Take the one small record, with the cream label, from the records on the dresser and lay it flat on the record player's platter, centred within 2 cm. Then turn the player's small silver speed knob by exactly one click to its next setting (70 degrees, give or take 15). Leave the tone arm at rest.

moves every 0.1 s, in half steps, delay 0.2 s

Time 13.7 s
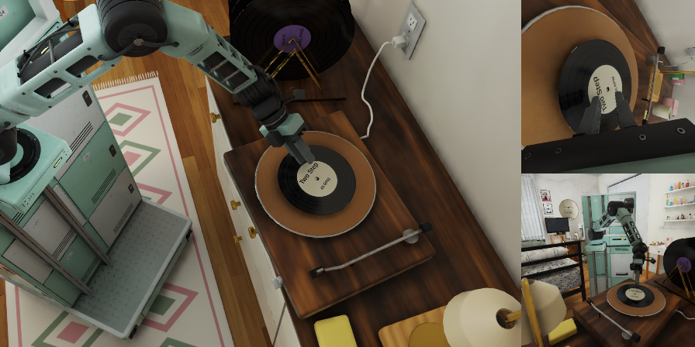C560 R539741394559570459557428460024e451637399

R565514474
R549516482
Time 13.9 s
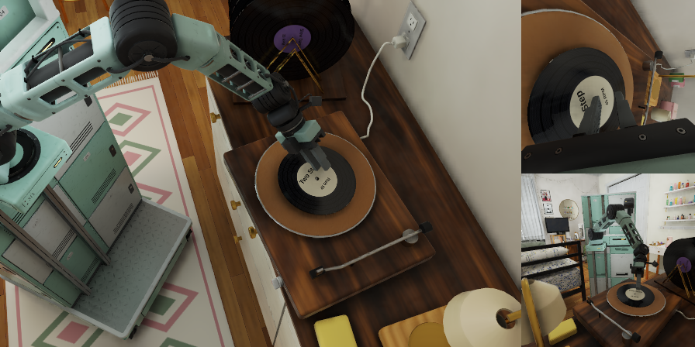C560 R548742391559570459557428460024e455642396

R532518487
R522518491
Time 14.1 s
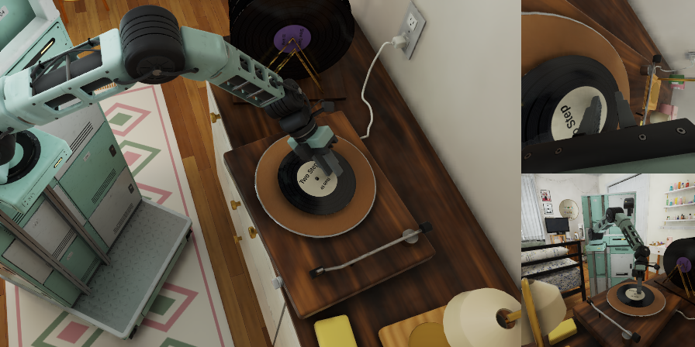C560 R553743389559570459557428460024e457647395

R511512496
hold
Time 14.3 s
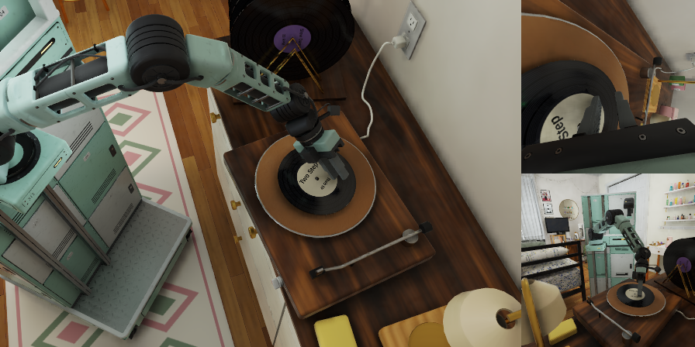C560 R556745387559570459557428460024e459650394

hold
hold
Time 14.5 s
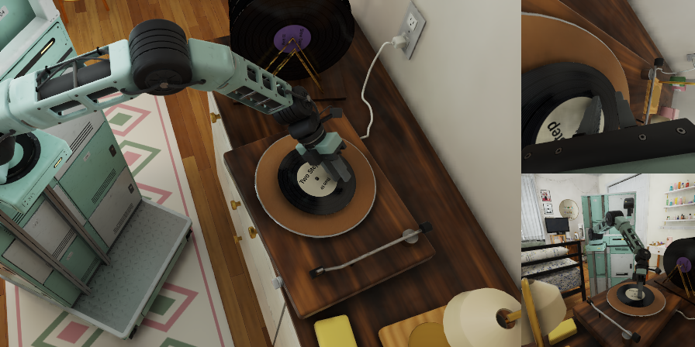C560 R556746387559570459557428460024e459651394

hold
hold
R498498503
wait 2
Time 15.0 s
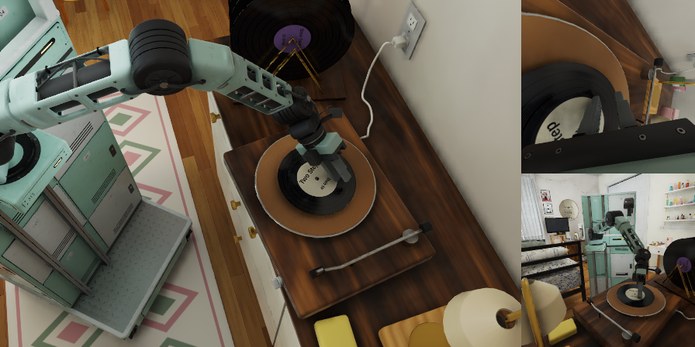C560 R556746387559570459557428460024e459651394

hold
hold
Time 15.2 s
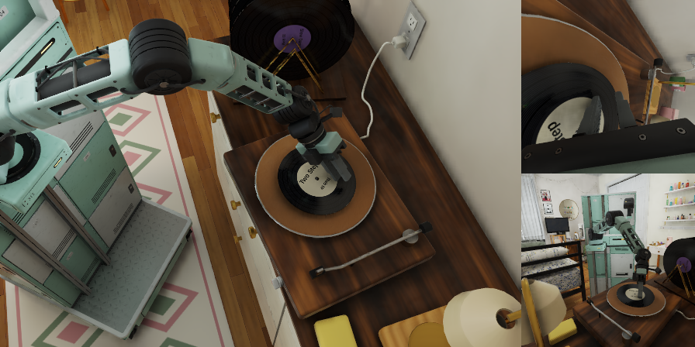C560 R556745388559570459557428460024e459650394

R497504500
R497506500
R497508500
R499508502
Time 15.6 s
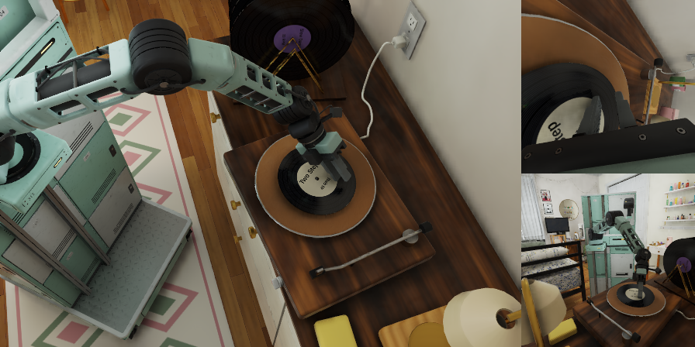C560 R556746388559570459557428460024e459651394

R499508502
R497500500
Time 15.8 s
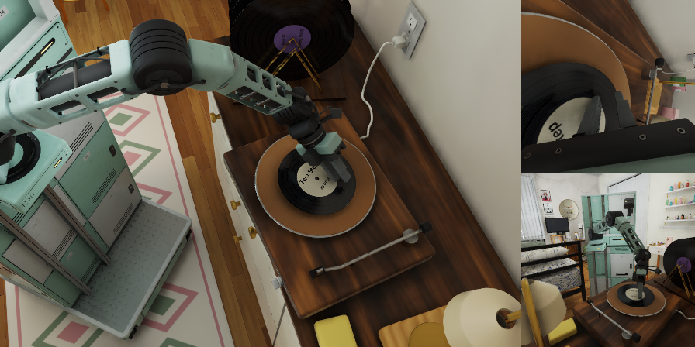C560 R556746388559570459557428460024e459651394

R497500500
hold
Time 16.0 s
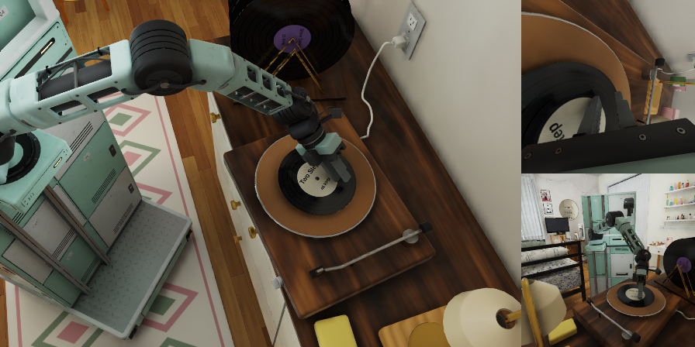C560 R556746388559569459557428460024e459651394

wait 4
R499502502
R499504502
R497504500
R494504501
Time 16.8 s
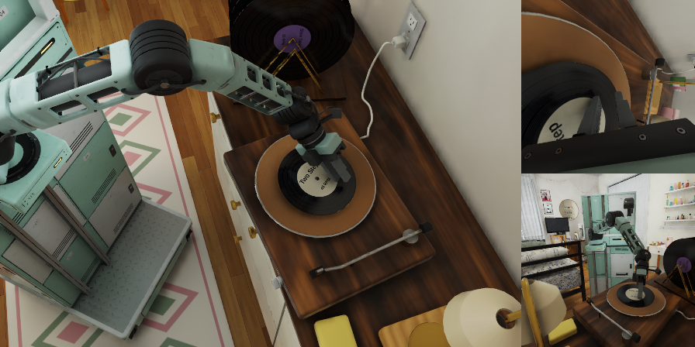C560 R556746388559570459557428460024e459651394

R492504501
R490502500
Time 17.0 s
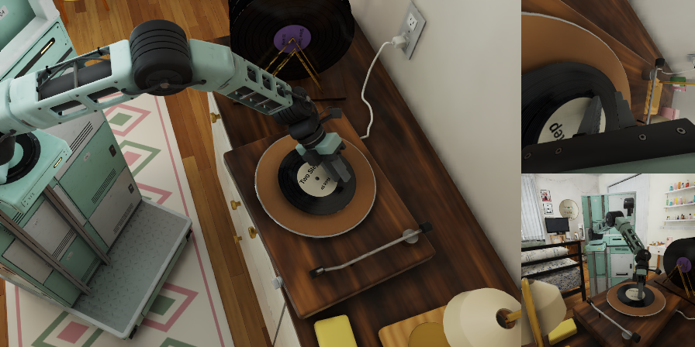C560 R556746388559569459557428460024e459651394

R493498500
R497490500
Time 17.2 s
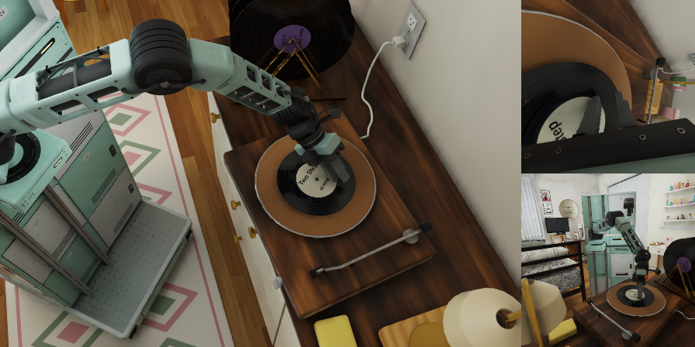C560 R555747388559570459557428460024e459651394

R499482502
R499474502
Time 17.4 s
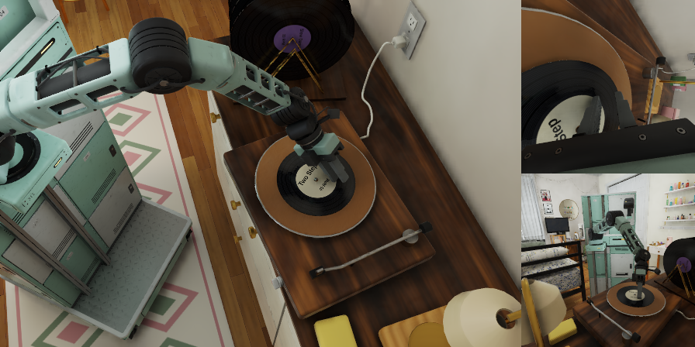C560 R555746388559570459557428460024e459650394

R497472500
R497478500
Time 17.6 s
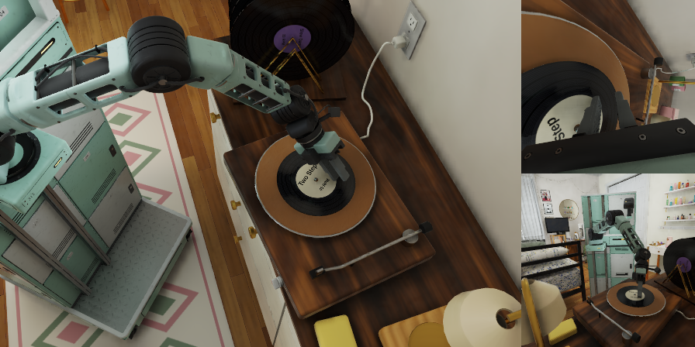C560 R555744388559570459557428460024e458649394

R497486500
hold
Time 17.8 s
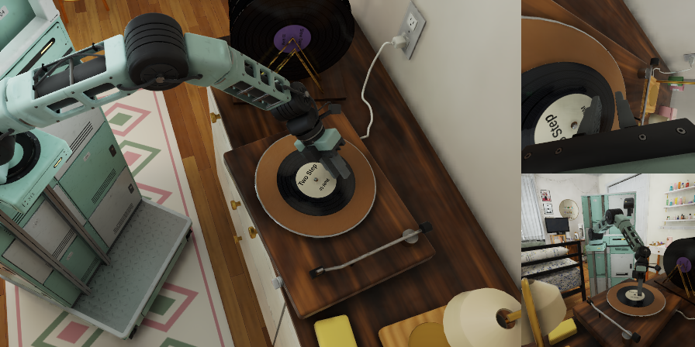C560 R555741388559570459557428460024e457647394

hold
hold
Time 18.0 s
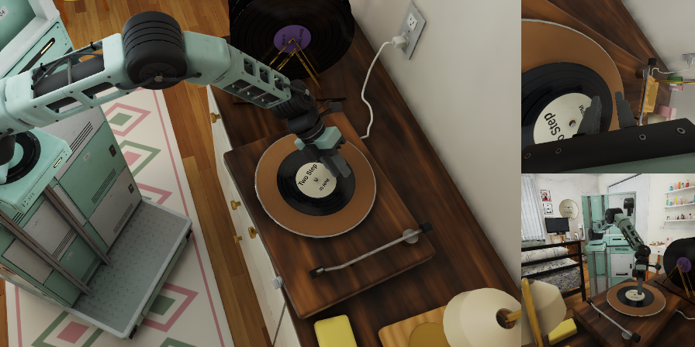C560 R555741388559570459557428460024e457646393

R486494502504502501500
R472486504510506500500
R454484498522514501500
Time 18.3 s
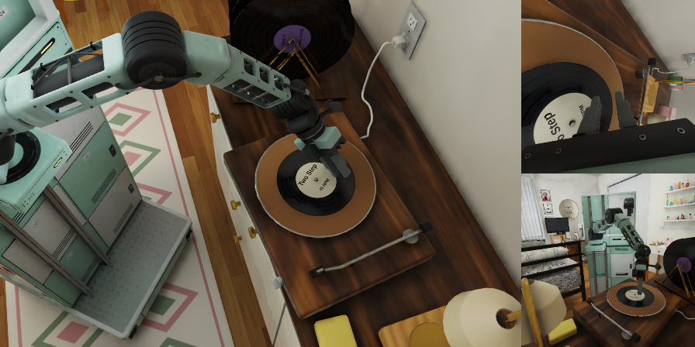C560 R555741388559570459557428460024e457646393

R440490487534522501500
R431498472546528499500
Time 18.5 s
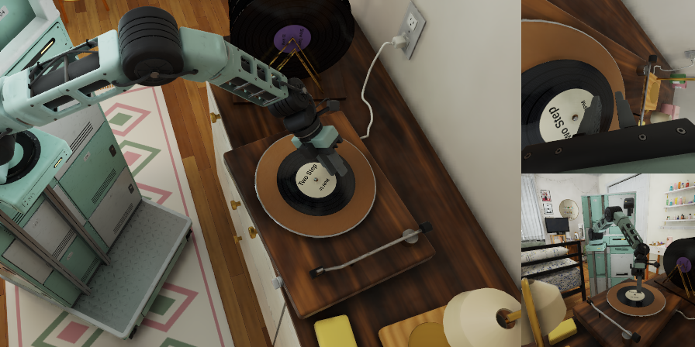C560 R551739388557573461555431453024e455641392

R428504463550532497500
R431506452552536497500
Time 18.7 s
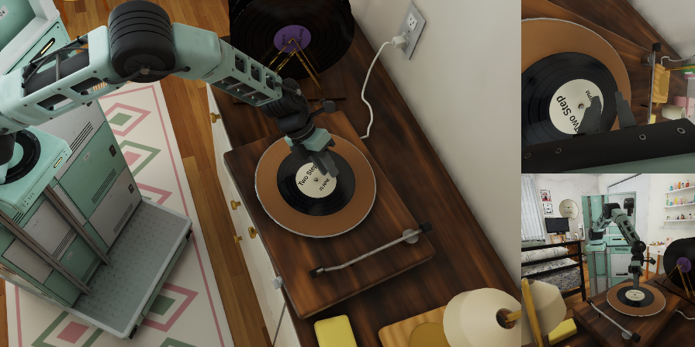C560 R546738386555576466552437442024e454638390

R434506448554536495497
R441506445552534494500
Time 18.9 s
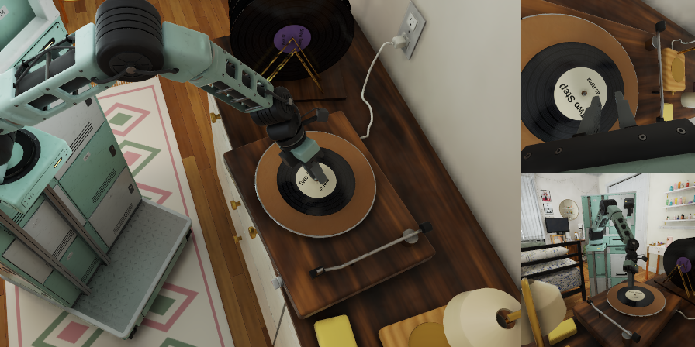C560 R537739381551582475541451423024e450629383

R444508445550532493500
R453510452543526493500
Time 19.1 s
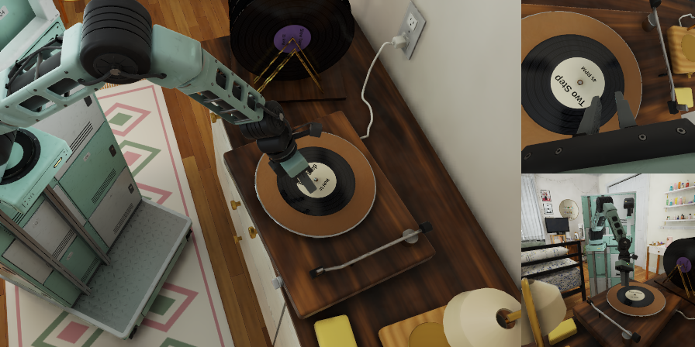C560 R532739376551585485531466411021e447625378

R462508461536520492500
R469504469530516493500
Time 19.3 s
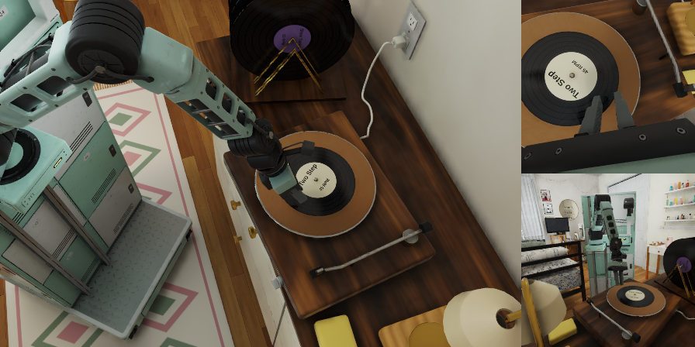C560 R528739371551585491523477405021e446624377

R471504463530516493500
R467508455538518489500
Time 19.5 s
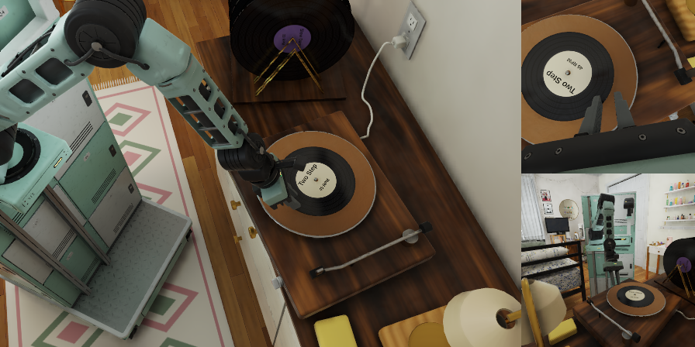C560 R524740367553585499515490402021e445623385

R458512446548520486500
R453516439556520485500
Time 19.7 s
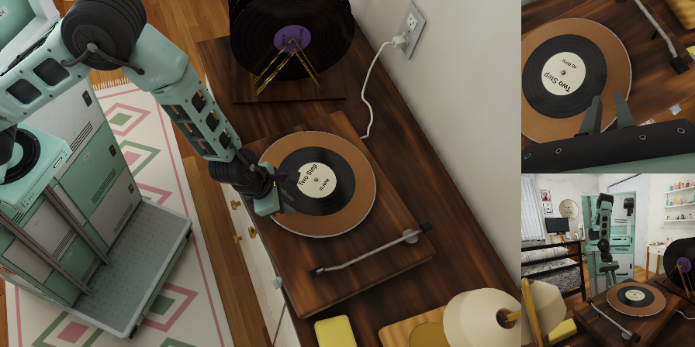C560 R522740363556583506509501400021e445623381

R455516443559518485497
R459520451561518486500
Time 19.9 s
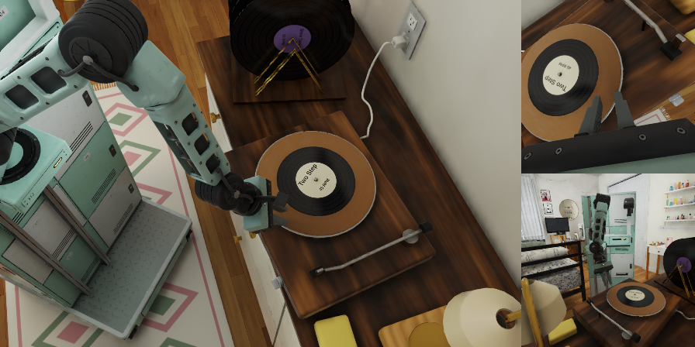C560 R517742356561577517502520402021e446624372

R463524457562518487500
R466526459563518490500
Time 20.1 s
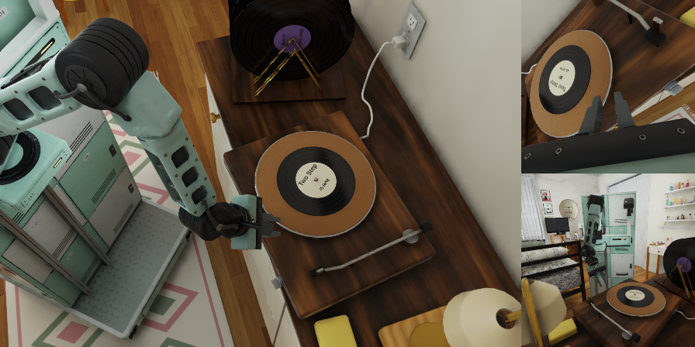C560 R513744351566570528497539408018e447627361

R470526460562518492500
R475528461560518493500
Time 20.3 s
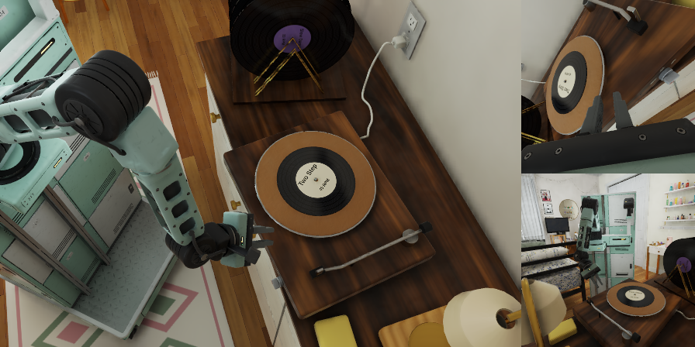C560 R510746347571560538493558419018e447633350

R477530460561518496500
R483532460562520497500
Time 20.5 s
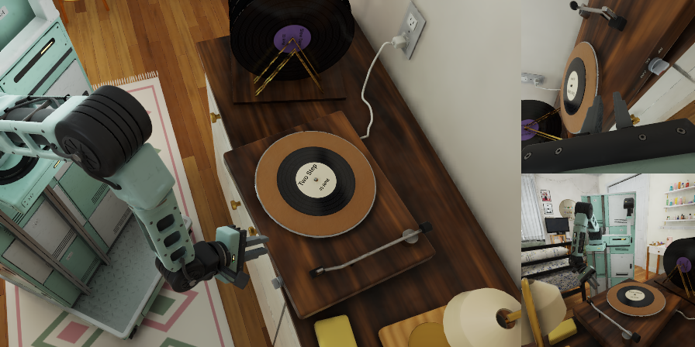C560 R508748344573553543491570429018e447636345

R485532456561522499500
R487532458561522499500
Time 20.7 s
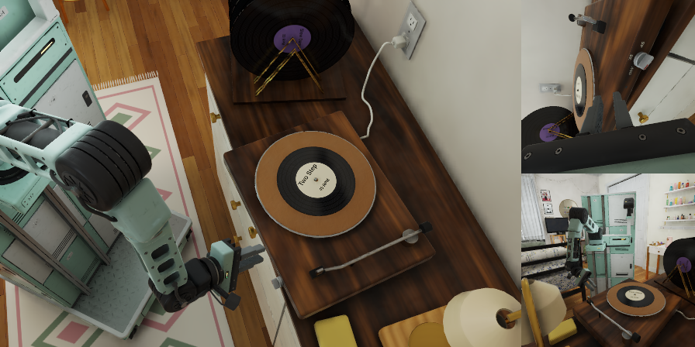C560 R506752339578539549487586451018e446648330

R490532457561522499500
R494532458561520499500
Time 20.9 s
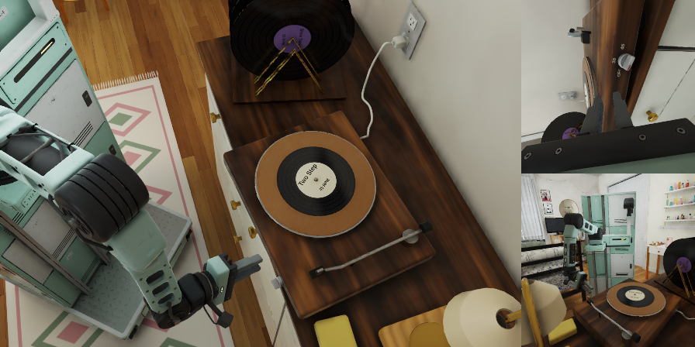C560 R505755334582529550484595472018e444656322

R500532457558520499500
R508528463554518498500
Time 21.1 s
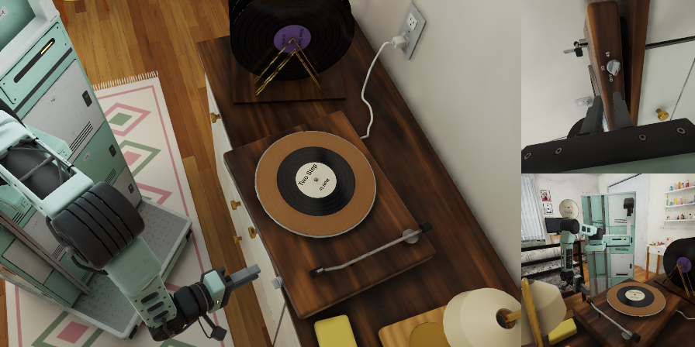C560 R504758330585518549483598493018e442665316

R516524472547516498500
R521516486533510500500
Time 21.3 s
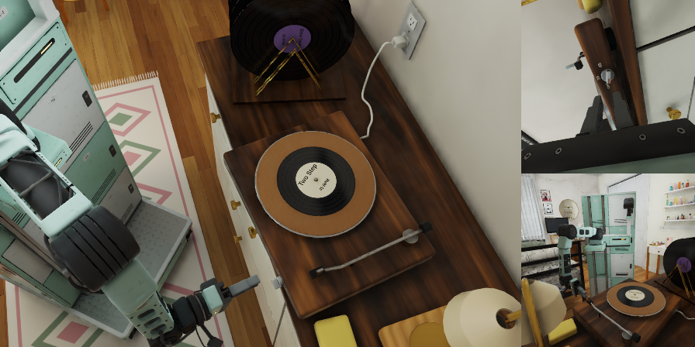C560 R504760326588511547483598509018e440669313

R524510498520506500500
R518504503508504499500
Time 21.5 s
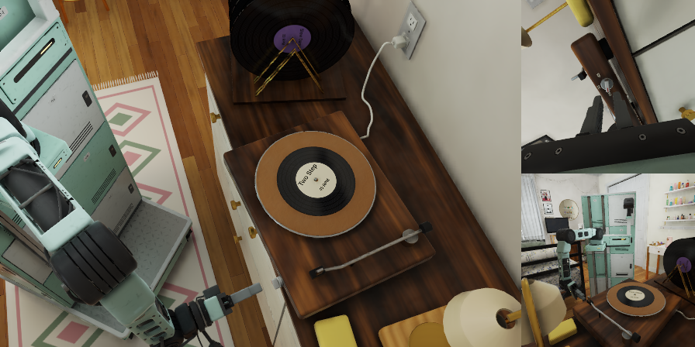C560 R507763324590502543485595527018e438679309

hold
hold
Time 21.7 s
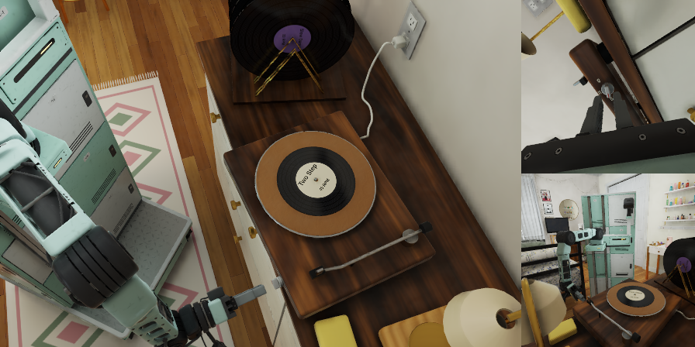C560 R509763324591500542485594531018e438681309

R499500502500500500500
hold
hold
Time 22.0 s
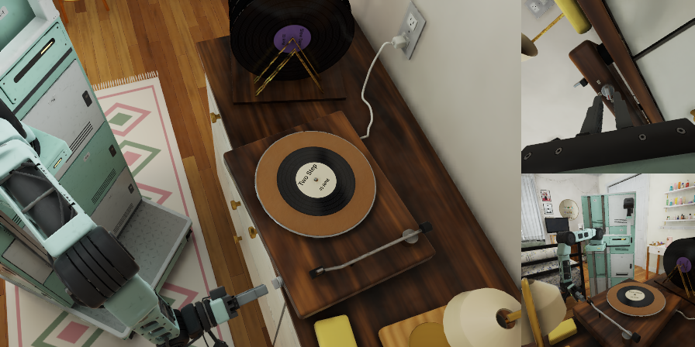C560 R509763324591500542486594531018e438681309

R506500505
R516500509
R522500514
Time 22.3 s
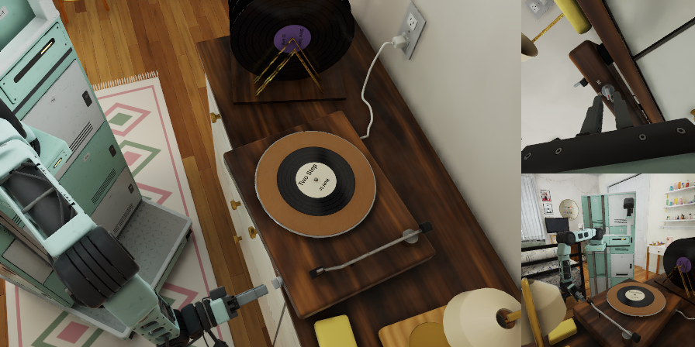C560 R510763324591500542486594531018e438681310

R524500515
R522502514
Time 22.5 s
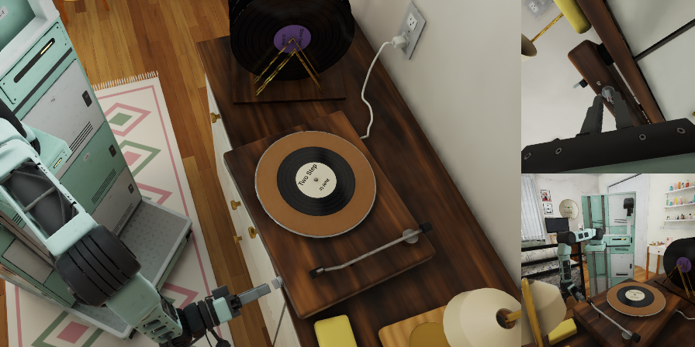C560 R512763325591500542486594531018e439681311

R519502512
hold
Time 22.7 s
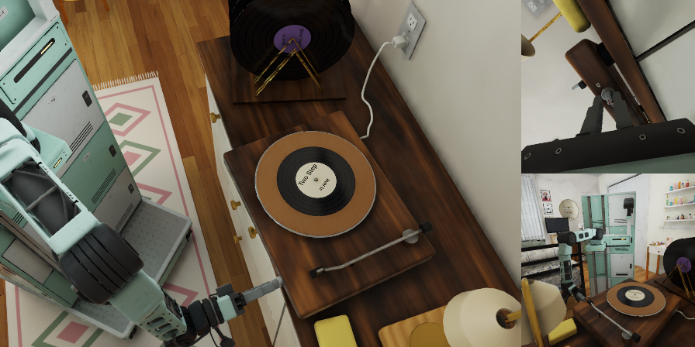C560 R514763326591500542486594531018e440682312

hold
R499500502
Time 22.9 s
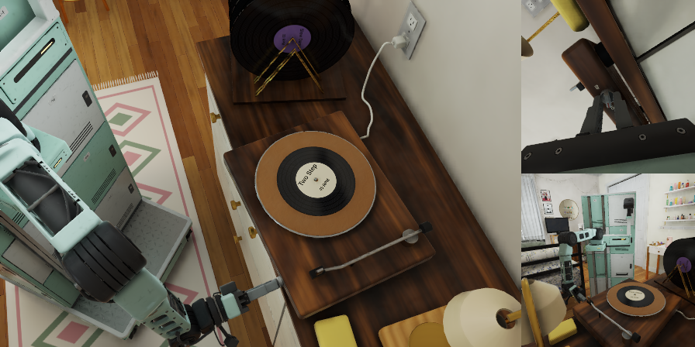C560 R516763327591500542486594531018e441682312

R499500502500498500482
hold
R499500502500500500500
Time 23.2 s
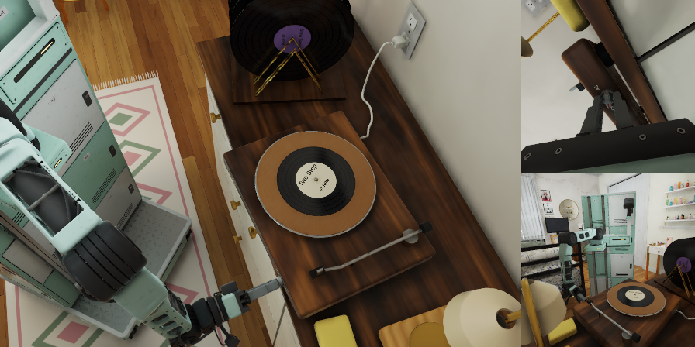C560 R516763327591500542486594531018e441682312

hold
hold
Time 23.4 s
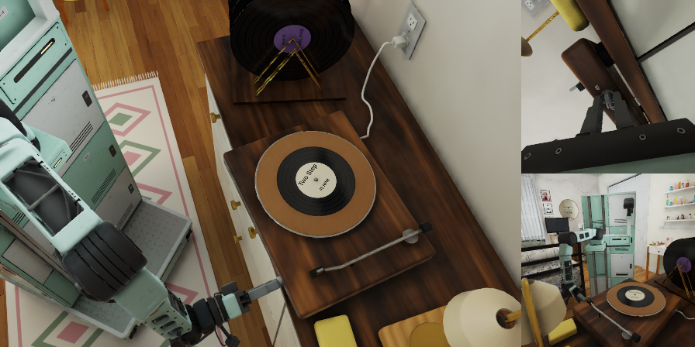C560 R516763327590500543485594531018e441682312

hold
R499500502508500503500
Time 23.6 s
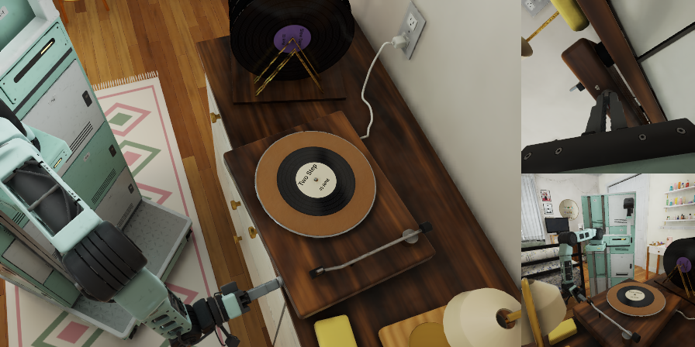C560 R516763327591500542485594531007e441682312

R499500502518500509500
R499500502537500518500
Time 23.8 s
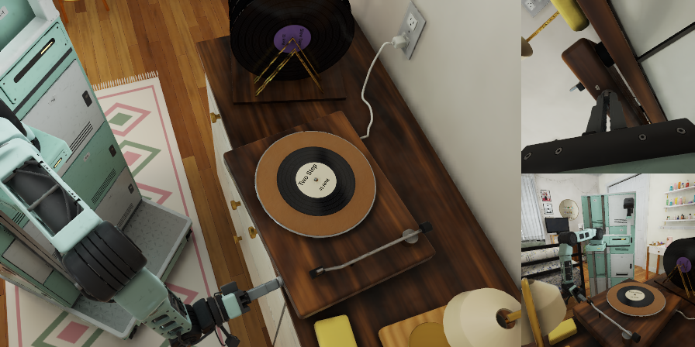C560 R516763327591500542485594531007e441682312

R499500502559500528500
R499500502578500536500
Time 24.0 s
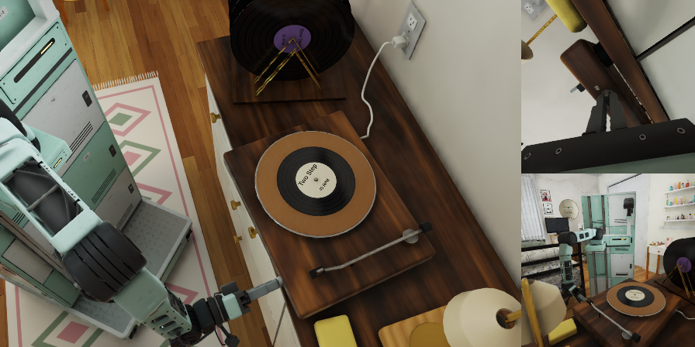C560 R516763327591500542482590539007e440682312

R499500502589500542500
R499500502590500543500
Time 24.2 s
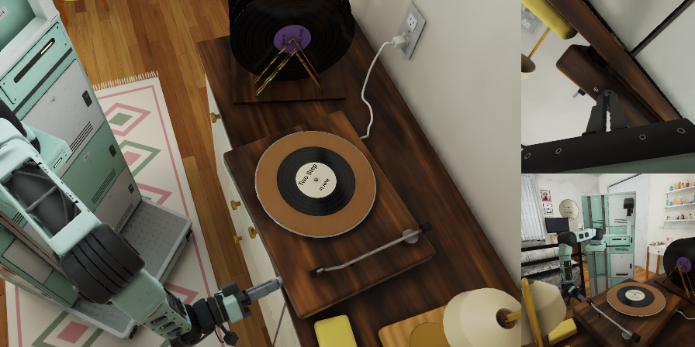C560 R516763327591500542473577558007e439682310

R499500502587500541500
R499500502573500536500
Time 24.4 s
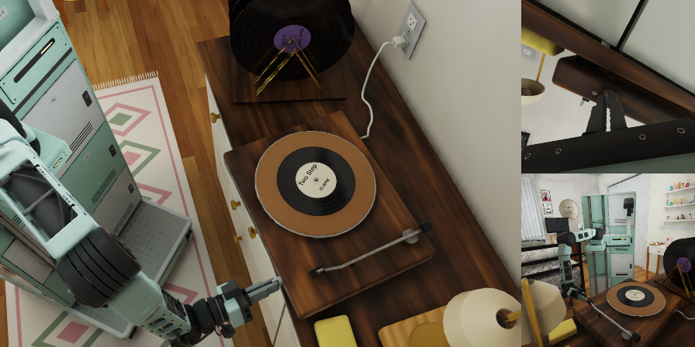C560 R516763327591500542464551578007e437683309

R499500502553500525500
R499500502531500516500
